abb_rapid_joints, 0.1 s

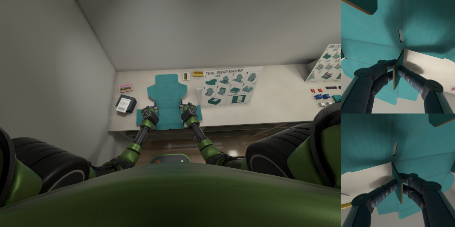R joints -17 -6 80 -45 -46 -42, 541 -121 56, 64 34 -69, -24 94 24, 0, tips 0 -7 143, 12 7 145, -12 6 146. L joints -22 -5 78 -48 -52 -34, 537 97 56, 65 -31 -69, 20 95 -24, 0, tips 0 6 144, 12 -8 146, -12 -7 147. Torso joints 797. Base. Camera 89 -3 978, 39 -2 -92, -6 -100 0
T_ROB_R: MoveAbsJ [-16.6,-6.2,79.5,-45.4,-46.0,-41.8], vmax, fine, tool0;
T_ROB_R: g_MoveTo 0.0;
T_ROB_R: Set_thumb [0.0,-7.4,143.3];
T_ROB_R: Set_index [11.5,6.7,145.5];
T_ROB_R: Set_middle [-11.5,6.2,146.0];
T_ROB_L: MoveAbsJ [-22.4,-5.2,78.5,-48.1,-51.9,-34.4], vmax, fine, tool0;
T_ROB_L: g_MoveTo 0.0;
T_ROB_L: Set_thumb [0.0,6.4,144.1];
T_ROB_L: Set_index [11.5,-7.6,145.6];
T_ROB_L: Set_middle [-11.5,-7.0,146.9];
Set_torso [797.0];
Set_base [0.0,0.0,0.0];

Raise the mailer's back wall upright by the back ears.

T_ROB_R: MoveAbsJ [-17.6,-8.1,80.4,-46.9,-45.7,-39.4], vmax, fine, tool0;
T_ROB_R: Set_thumb [0.0,5.6,137.3];
T_ROB_R: Set_index [11.5,-6.3,139.5];
T_ROB_R: Set_middle [-11.5,-7.8,139.0];
T_ROB_L: MoveAbsJ [-23.6,-6.9,79.4,-48.8,-52.3,-32.7], vmax, fine, tool0;
T_ROB_L: Set_thumb [0.0,-8.6,137.1];
T_ROB_L: Set_index [11.5,5.4,139.6];
T_ROB_L: Set_middle [-11.5,11.0,137.9];
Set_base [0.1,0.0,0.0];
